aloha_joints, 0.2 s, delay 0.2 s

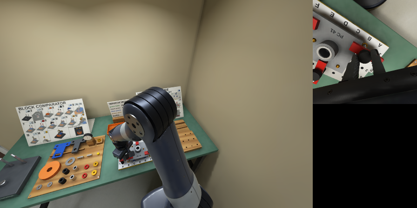R joints -37 32 103 0 45 167, 368 230 64, 0 0 -100, -77 64 0, 27. Torso joints 545. Base. Camera 24 133 706, 76 -20 -61, -25 -97 0
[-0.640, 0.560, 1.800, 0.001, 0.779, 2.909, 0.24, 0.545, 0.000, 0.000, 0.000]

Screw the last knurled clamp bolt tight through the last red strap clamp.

[-0.639, 0.561, 1.801, 0.000, 0.779, 2.909, 0.38, 0.545, 0.000, 0.000, 0.000]
